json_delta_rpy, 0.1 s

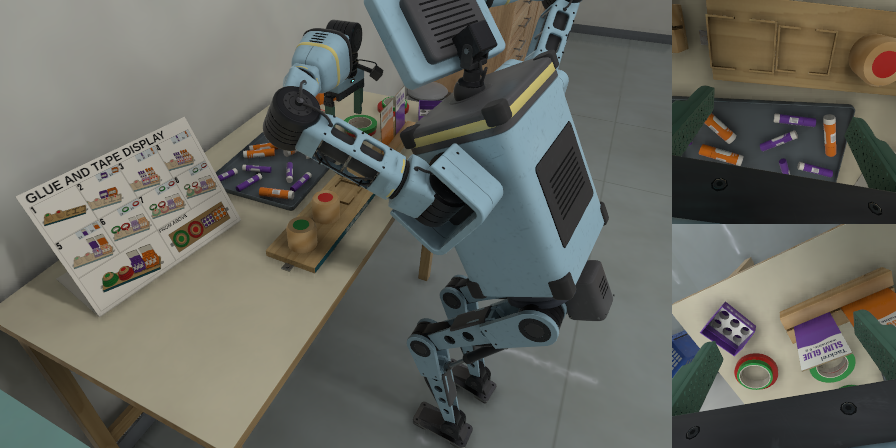R 337 -301 276, 3 1 -100, 4 100 2, 110. L 425 80 232, 0 0 -100, 0 100 0, 110. Base. Camera -242 1021 833, 46 -62 -64, -81 -58 -3

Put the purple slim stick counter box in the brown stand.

{"right": {"position": {"x": -0.3, "y": -9.8, "z": 1.3}, "rotation": {"roll": 0.4, "pitch": -0.6, "yaw": -0.6}}}
